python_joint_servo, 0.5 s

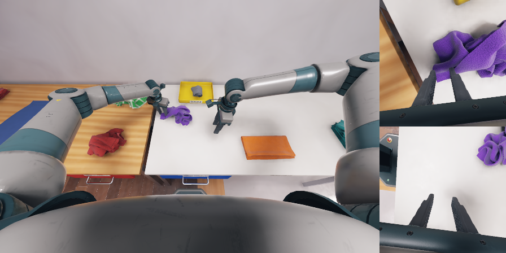R joints 88 38 -110 121 78 -67 -5, 492 -142 983, 0 10 -100, 100 -1 0, 44. L joints 69 29 -96 76 70 -64 35, 699 192 848, 13 -4 -99, -28 -96 0, 34. Torso joints 855. Base. Head 0 57. Camera 127 0 1566, 54 0 -84, 0 -100 0
right.servo_j([1.544, 0.671, -1.924, 2.108, 1.362, -1.168, -0.088])
right.gripper.move(0.044)
left.servo_j([1.206, 0.511, -1.674, 1.318, 1.228, -1.109, 0.617])
left.gripper.move(0.034)
torso.move(0.855)
base.move(0.000, 0.000, 0.000)
head.move(0.001, 1.000)

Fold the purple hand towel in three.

left.servo_j([1.171, 0.476, -1.666, 1.255, 1.203, -1.095, 0.709])
head.move(-0.001, 0.999)
